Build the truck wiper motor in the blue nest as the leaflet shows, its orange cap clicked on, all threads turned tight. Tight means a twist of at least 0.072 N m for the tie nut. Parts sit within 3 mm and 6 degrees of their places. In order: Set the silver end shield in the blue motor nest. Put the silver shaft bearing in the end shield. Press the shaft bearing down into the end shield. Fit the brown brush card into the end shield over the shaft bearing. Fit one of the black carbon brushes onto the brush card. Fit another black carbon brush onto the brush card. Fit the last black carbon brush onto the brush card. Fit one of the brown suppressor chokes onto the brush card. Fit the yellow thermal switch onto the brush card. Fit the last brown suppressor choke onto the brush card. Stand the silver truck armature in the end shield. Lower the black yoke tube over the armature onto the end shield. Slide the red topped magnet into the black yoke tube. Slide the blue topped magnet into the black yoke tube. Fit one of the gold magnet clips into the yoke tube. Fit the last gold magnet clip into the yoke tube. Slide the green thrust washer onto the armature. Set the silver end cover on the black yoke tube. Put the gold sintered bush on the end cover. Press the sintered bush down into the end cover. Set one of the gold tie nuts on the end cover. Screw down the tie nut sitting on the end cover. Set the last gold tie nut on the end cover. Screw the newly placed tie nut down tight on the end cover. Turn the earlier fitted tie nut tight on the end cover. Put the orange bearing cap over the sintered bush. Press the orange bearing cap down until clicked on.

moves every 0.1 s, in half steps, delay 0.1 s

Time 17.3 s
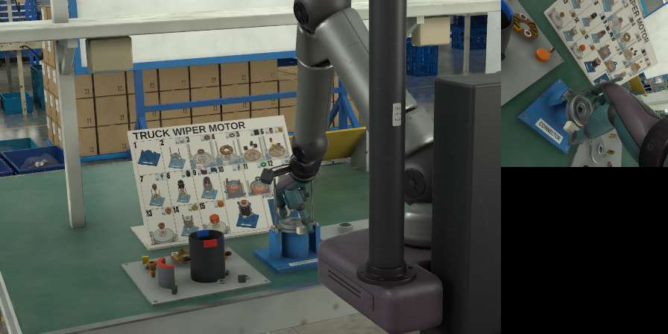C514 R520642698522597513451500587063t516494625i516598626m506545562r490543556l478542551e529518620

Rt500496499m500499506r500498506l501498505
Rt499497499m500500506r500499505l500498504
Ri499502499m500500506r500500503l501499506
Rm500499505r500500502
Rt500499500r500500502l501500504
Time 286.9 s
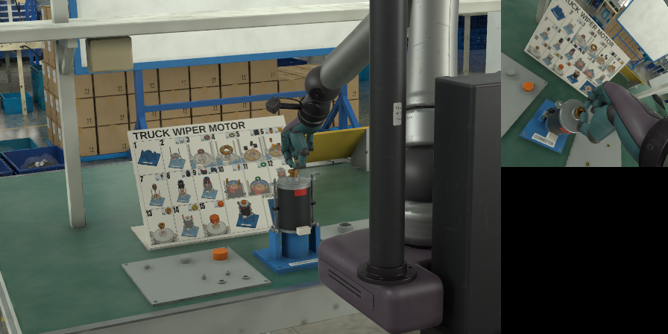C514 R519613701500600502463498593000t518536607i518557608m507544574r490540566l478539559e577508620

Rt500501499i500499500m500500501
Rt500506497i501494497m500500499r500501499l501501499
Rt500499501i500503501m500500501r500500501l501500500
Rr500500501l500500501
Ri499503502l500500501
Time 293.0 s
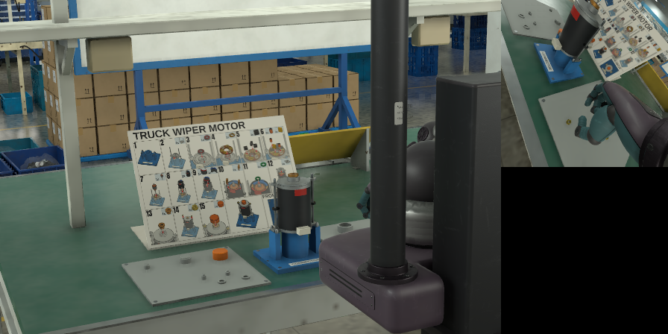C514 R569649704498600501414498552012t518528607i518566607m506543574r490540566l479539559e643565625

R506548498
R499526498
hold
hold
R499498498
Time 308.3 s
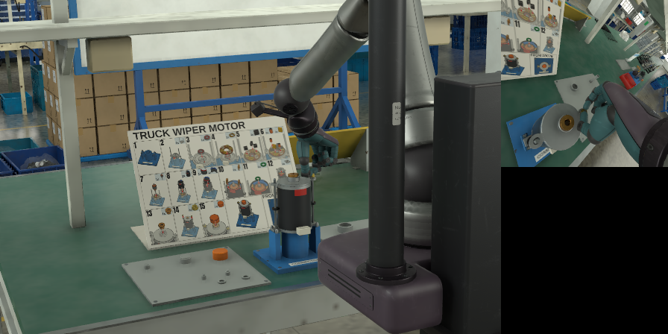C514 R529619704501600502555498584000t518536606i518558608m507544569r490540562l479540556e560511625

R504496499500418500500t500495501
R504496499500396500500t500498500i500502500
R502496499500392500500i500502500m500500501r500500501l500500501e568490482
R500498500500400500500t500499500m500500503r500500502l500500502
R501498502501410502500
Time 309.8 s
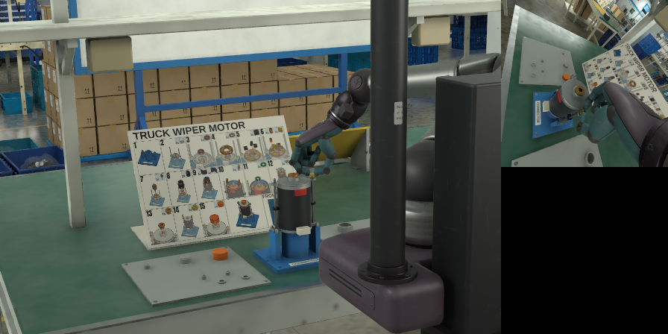C514 R529619705498600500403498523000t518535606i518558608m506544574r490540566l479539560e624554644

R499502496500506500500t501501499i501496498m500500499r500500499l500500499
R499504498500540500500m500500498r500500498
R501502498500572500500t501502499i501495498l500501498e467390453
R503502495502592499500t500503498m500500498r500500498
R502504493502596499500t500504499i500495498m500500498l500501498
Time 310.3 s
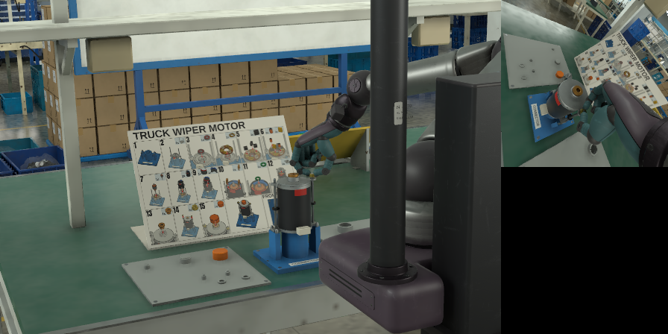C514 R529619705498600501412498547000t518535606i519556608m506544572r490540564l479539558e622547641

R500504494500590500500t501505498i501494497r500500498
R502504493500582500500m500500498e319366437
R502502493500576500500t502506498i501493497l500500499e327402443
R502500493502572499500t502507498i501492497r500501499e344432453
R500500494502572499500t502507497m500500499l500500499
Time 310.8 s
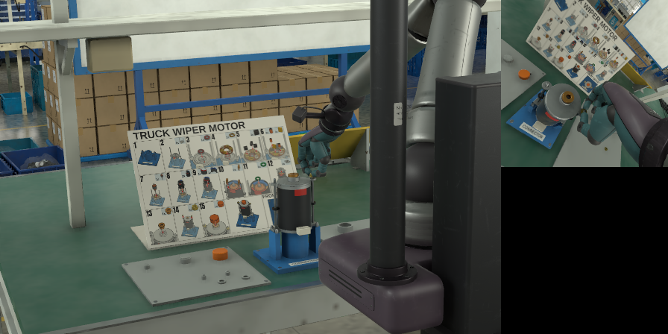C514 R530619705499600501459499591000t517535605i519557607m506544570r490540562l479540556e590514627

R500500494502576499500t502508497i502491496r500501499
R500500494502586499500
R500500494502596499500
R498500494501602498500t502509496i501489495m500500499r499500499l500500499
R498500494499596498500t501506497i501492496r500500499
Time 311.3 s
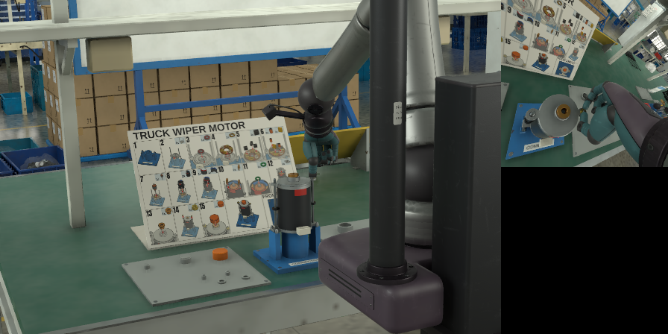C514 R530619704500600502523498597000t518536606i520557608m506544569r490542561l478540556e566508622

R498500494499566498500t500502499i500498499
R498500494500522500500t500499500i501502500m500500501r500500501l500500501
R499498498500462500500t500496501i500504500r500500501
R500496500500416500500
R502494499500398500500t500498500e558484468
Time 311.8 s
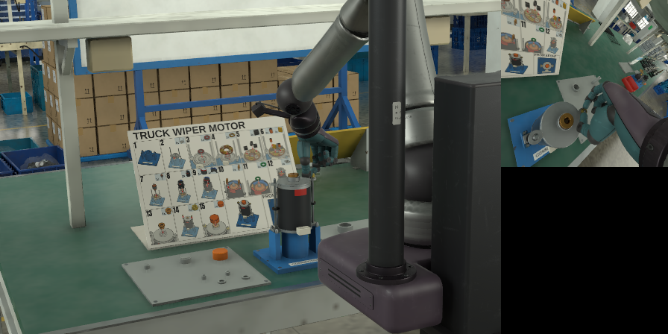C514 R529619704501600501542498591003t517533606i519560608m506544569r490541561l478540556e560510624

R502496499500398500500i499502500m500500502r500500502l500500501
R502498499500406500500m500500504l500500502
R501498502501414502500t500499500i499501499r500500502
R501498502501422502500m500500503r500500502e632536537
R503498503501424502500l501500501
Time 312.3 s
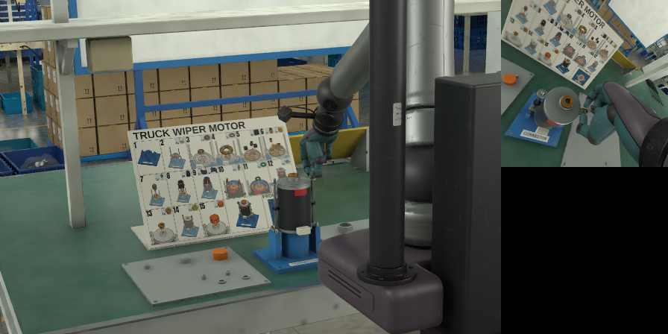C514 R529619704501600501470499595006t517532606i518562608m506544573r490541564l478540558e575509622

R502498501501420502500
R501494502501414504500r500499501
R501494502501406504500l500499501
R501494502501400504500r500499501
R501498502501402502500e585678568
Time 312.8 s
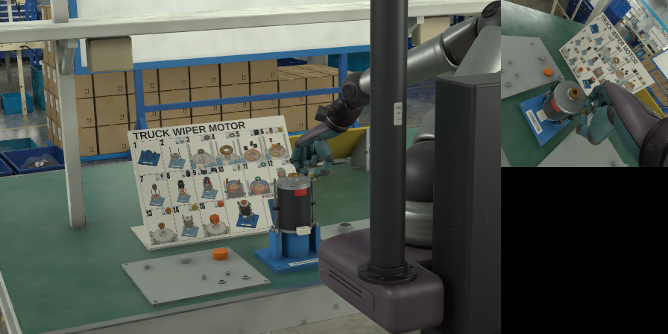C514 R529619705499600501418499557006t517532606i518562608m506544574r490540566l479539559e613532635

R500500500501430502500
R499500498500462500500
hold
R499498496
hold
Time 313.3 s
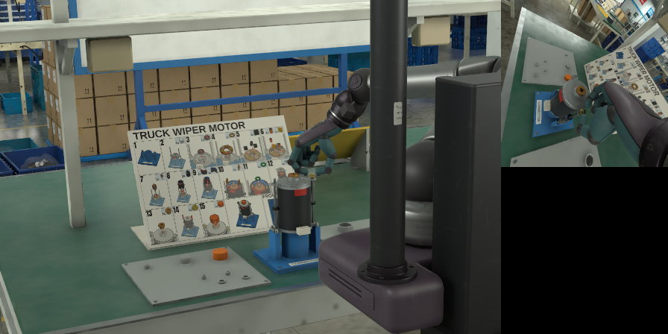C514 R529618705498600500402498521006t517532606i518562608m506544574r490540566l478539559e624556645

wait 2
Rt500505500i500495500
R501500498
R501502498i500495500
R499502498501506502500t500498500i500500499
R499502498500536500500t501501498i501497498m500500499r500500499
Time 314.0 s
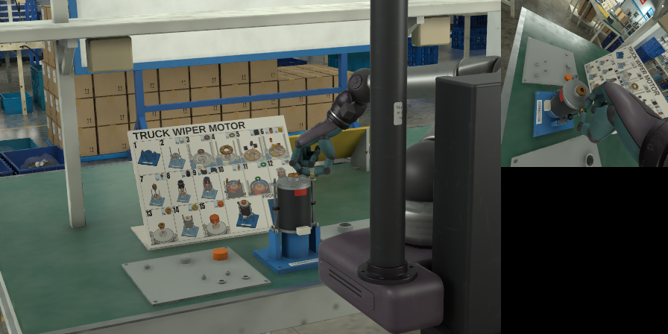C514 R529619705498600500402498521000t517535606i518558608m506544574r490540566l478539559e624556645

R501502498500570500500r500500498l501500499
R501500496502592499500t500503499m500500498
R502502493502596499500i500497500l500500498e380322433
R500502494500588500500t500503499r500501499
R503502495500580500500t501504499i500496499m500500499
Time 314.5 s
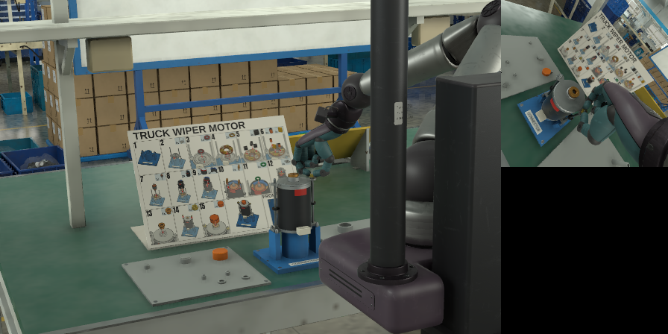C514 R529619705499600501429499570000t517535605i519557607m506544572r490540564l479539558e613532635

R503500495500576500500t502505499i501495499r500501499l500501499e322396440
R503500495502574499500t502505498i501495498m500500498e339428448
R503500495502574499500t502506498i501494498r499500499
R503498495502574499500
R503498495502584499500t502507497i501493497r500500499
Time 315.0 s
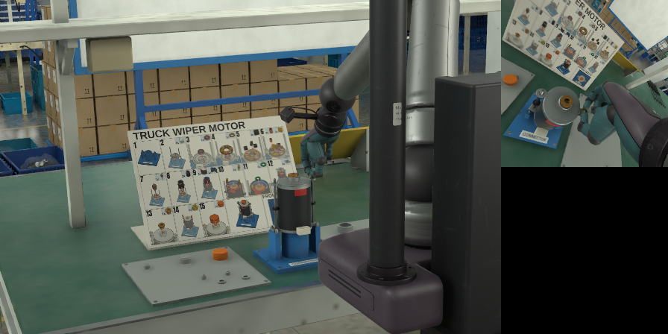C514 R529619705499600501479499598000t517536605i519557607m506544570r490541563l478540556e578510623

R503500495501594498500t502508496i501491496m500500499r500500499l501500499
R501500496499602498500t502508496
R500500494499598498500t501507497i501493496r500500499l500500499
R500500494499570498500t500502499i501498499r500501500l500500501
R501498496t500499500i500501500m500500501r500500501
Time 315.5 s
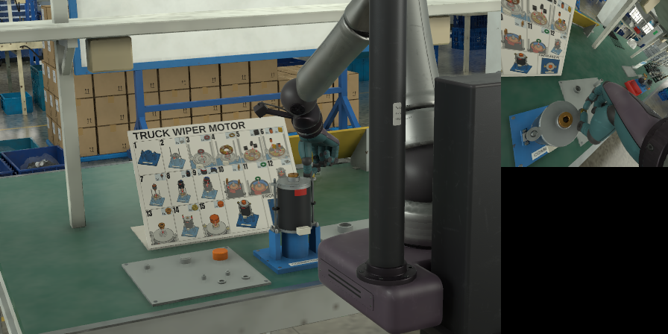C514 R530619704500600502549498587000t518536606i518557608m506544569r490541561l478540555e562510624

Rt500496500i500503500l500500501
Ri500503500
R499500498t500498500
R500500500500492500500i500502500m500500501r500500501l500500501
R502498499500456500500i499502500m500500503r500500502
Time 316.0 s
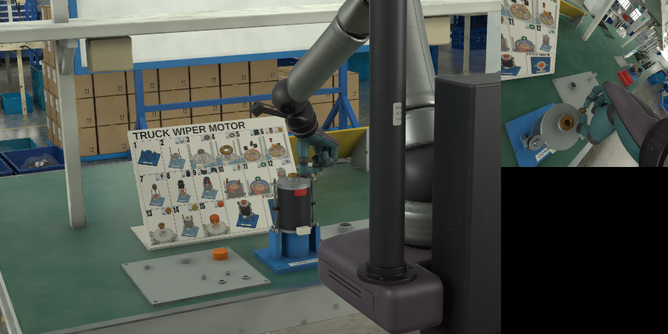C514 R530619704501600501556498583004t518533606i519560608m506544570r490541563l478540557e559511626

R504494501500418500500t500499501m500500503r500500502l500500502
R504494499500398500500m500500503r500500502
R502496499501398502500l501500501
R500498500501404502500r500499501e576500498
R502500499501414502500l501499501
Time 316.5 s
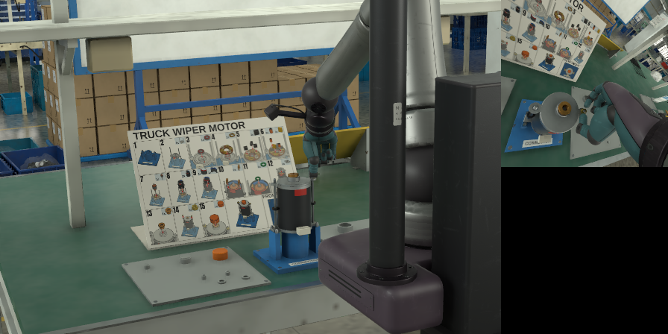C514 R530619704501600501497499600006t518532607i518562608m506543574r490541565l478540559e567508621

R502500501501420502500
R502500501501422502500
R501498502501418502500e697606563
R501494502501412502500
R501492504501406504500
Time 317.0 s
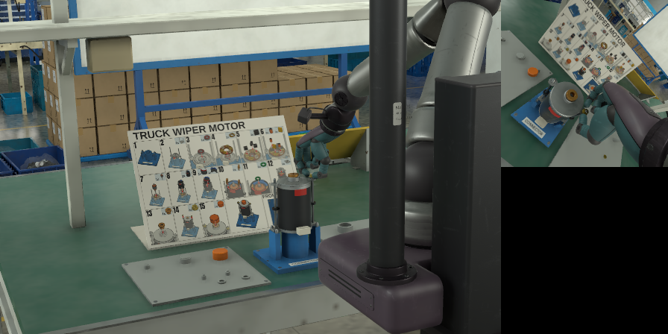C514 R529620704500600500438500579006t518532607i518562608m506543574r490540566l479539560e596518629

R502492501501400504500
R500496500501400504500t500505500i501495500
R499500498501428502500
Ri501495500
R499502496500488500500t500500499
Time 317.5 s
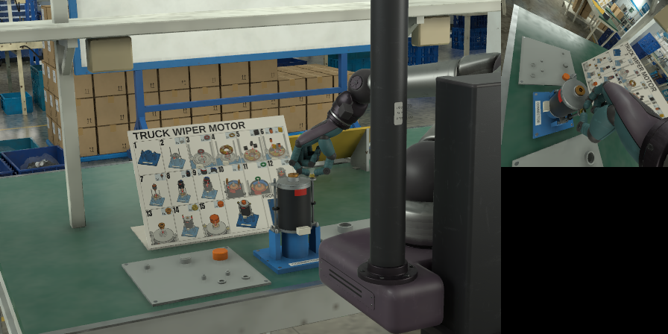C514 R529619705498600500403498524000t518536607i519558608m506543574r490540566l479539560e624554644

R499502496500504500500t500500498i500497498m500500499r500500499l500500499
R499504498500536500500t500502498i500496498e494456479
R501502498500570500500t501503499m500500498r500501498l500500498
R503502495500592500500t501504499i501496498m500500498
R503504495499596498500i501495498m500500498r500501498l500501499
